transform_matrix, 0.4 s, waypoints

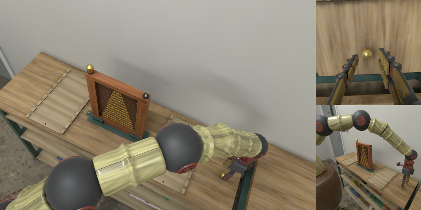R 585 -502 66, 1 0 -100, 100 1 1, 46. Base. Camera 72 -278 1103, 54 15 -83, 42 -90 12
matrix: -0.013 1.000 0.008 0.585 1.000 0.013 0.002 -0.502 0.002 0.008 -1.000 0.066; gripper: 0.046
base: 0.000 0.000 0.000

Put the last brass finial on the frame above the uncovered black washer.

matrix: -0.012 1.000 0.008 0.581 1.000 0.012 0.003 -0.501 0.003 0.008 -1.000 0.032
